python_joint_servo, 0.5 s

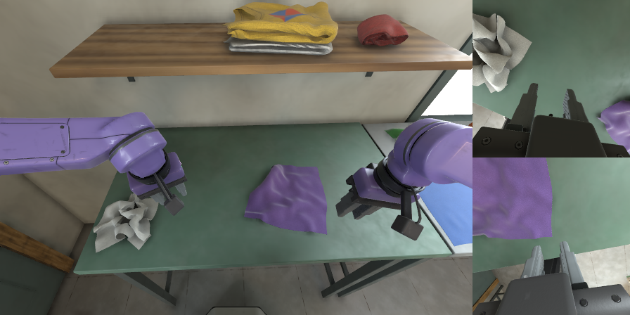R joints 153 83 46 139 -37 -107 93, 345 -248 106, 8 15 -99, -8 -98 -15, 27. L joints 148 47 50 133 89 80 -107, 391 151 101, 19 -1 -98, 42 -90 9, 40. Torso joints 603. Base. Head 0 48. Camera 129 0 518, 67 0 -74, 0 -100 0
right.servo_j([2.667, 1.451, 0.805, 2.427, -0.637, -1.860, 1.629])
right.gripper.move(0.027)
left.servo_j([2.583, 0.813, 0.864, 2.313, 1.551, 1.399, -1.862])
left.gripper.move(0.040)
torso.move(0.603)
base.move(0.000, 0.000, 0.000)
head.move(0.000, 0.837)

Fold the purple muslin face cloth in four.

right.servo_j([2.683, 1.595, 0.804, 2.447, -0.623, -2.013, 1.449])
